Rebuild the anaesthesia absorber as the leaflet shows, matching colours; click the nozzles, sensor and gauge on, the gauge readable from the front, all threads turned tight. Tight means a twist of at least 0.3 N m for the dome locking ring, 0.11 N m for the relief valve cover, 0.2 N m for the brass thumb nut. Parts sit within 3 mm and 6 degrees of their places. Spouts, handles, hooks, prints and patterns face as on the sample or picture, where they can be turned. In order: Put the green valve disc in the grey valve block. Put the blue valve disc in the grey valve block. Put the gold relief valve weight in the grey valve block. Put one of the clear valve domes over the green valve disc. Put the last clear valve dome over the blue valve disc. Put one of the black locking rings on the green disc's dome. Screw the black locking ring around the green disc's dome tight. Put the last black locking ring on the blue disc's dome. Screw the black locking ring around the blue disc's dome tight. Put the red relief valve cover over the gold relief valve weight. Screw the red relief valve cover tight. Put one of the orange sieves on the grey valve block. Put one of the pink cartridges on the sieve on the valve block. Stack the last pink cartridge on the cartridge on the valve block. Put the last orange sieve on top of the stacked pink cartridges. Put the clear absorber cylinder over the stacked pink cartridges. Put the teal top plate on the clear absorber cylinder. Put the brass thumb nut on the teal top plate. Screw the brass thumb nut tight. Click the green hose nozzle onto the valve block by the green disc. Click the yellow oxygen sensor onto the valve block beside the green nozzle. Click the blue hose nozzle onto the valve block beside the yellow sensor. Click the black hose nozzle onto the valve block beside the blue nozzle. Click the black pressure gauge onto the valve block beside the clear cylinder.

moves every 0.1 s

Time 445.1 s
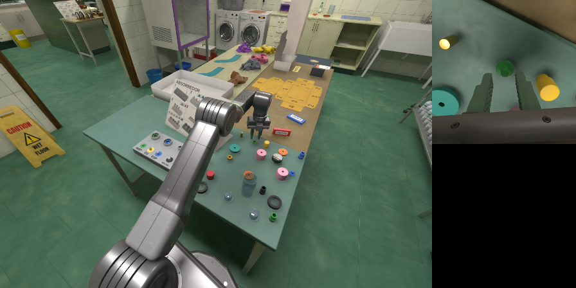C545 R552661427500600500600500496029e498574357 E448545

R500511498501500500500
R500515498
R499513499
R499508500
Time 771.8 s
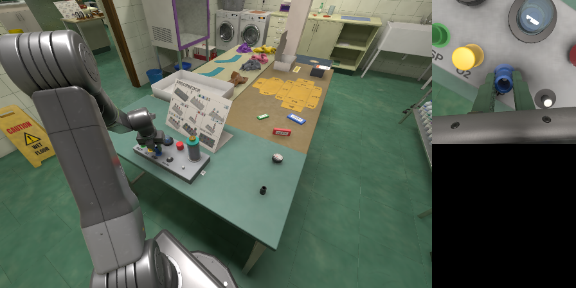C545 R425655399498598521600500508020e431526328 E448545

R500510498
R500511498
R500513498
hold
R500510498
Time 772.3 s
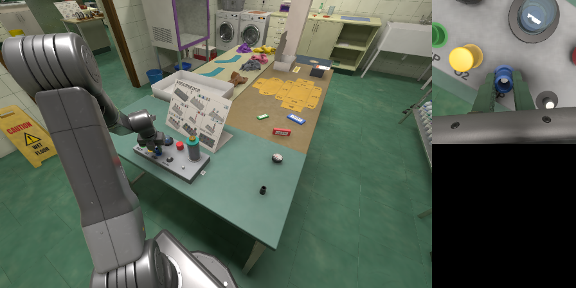C544 R425657400498598522600500508021e430527330 E448545

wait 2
R500504498
R500498498
R500497498
hold
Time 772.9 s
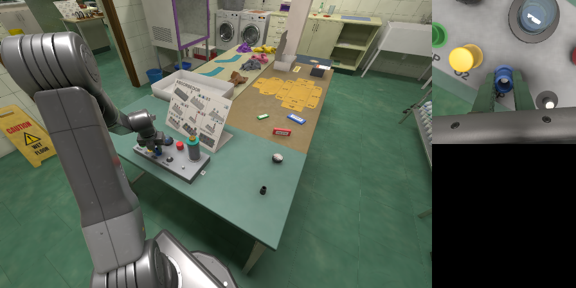C545 R425657399498598521600500508020e430527329 E448545

hold
R500497498500500500516
hold
hold
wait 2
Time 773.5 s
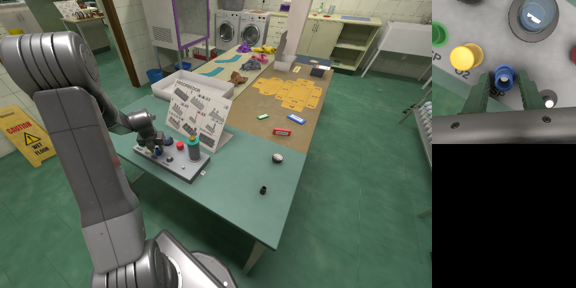C545 R425656399498598521600500508036e430527328 E448545

hold
R501495499
R501486499
R504475495500500500503
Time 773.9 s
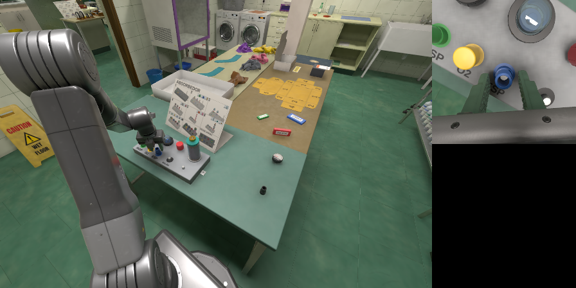C545 R426654399498598521600500508036e431526327 E448545

R510467488499501500500
R520471478
R532486468498501500500
R540497463497502499500
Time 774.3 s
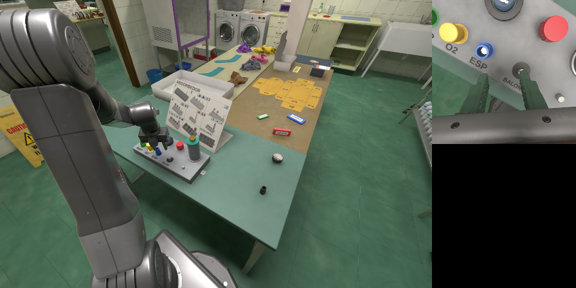C545 R436644389499598519600500506039e437518317 E448545

R543501462497502499500
R544502463498502500500
R546502465498502500500
R547502467497502499500
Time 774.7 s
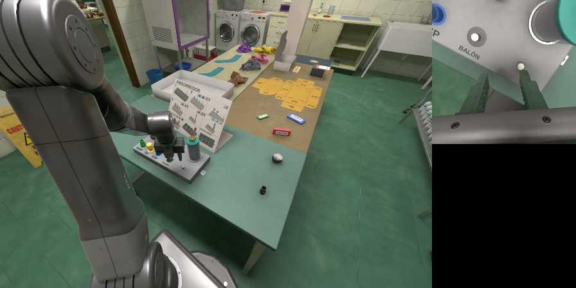C545 R455644374499599515600500503039e446514309 E448545

R548502470497502499500
R549501472497502499500
R551501473
R551502476498502500500
